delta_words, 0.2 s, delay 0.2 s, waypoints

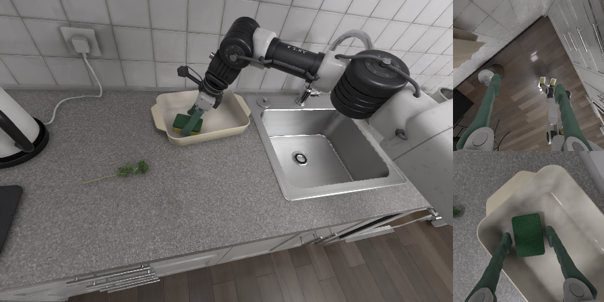R -31 531 510, -34 94 4, 13 0 99, 80. L -239 327 -374, 0 100 0, 54 0 84, 124. Camera 1484, 15 79 59, 98 -18 0

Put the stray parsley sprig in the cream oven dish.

R left 12 up 62 near 19 tipaway 0 close 6 L near 1
